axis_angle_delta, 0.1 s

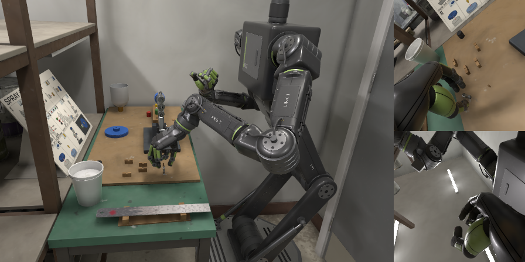R 290 -52 306, 64 30 70, -51 85 10, 5, tips 18 33 106, 18 62 108, 7 44 74, -10 40 66, -21 39 59. L 423 176 56, -2 0 -100, -100 -1 2, 22, tips 15 -29 125, 24 -65 125, 6 -65 125, -10 -40 66, -21 -39 59. Base. Camera 479 1005 534, -17 -90 -40, -98 17 4

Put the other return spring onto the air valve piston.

right position: 0.0 0.0 0.0; rotation: 0.15 -0.99 0.02 0.1; thumb: 0.1 0.0 0.0; index: 0.0 0.0 0.0; middle: 0.0 0.0 0.0; little: 0.0 0.0 0.0
left position: 0.0 0.0 -1.1; rotation: -0.30 -0.95 0.11 0.1; thumb: 0.0 0.0 0.0; index: 0.0 0.0 0.0; middle: 0.0 0.0 0.1; ring: 0.0 0.0 0.0; little: 0.0 0.0 0.0
base: 0.0 0.0 0.0
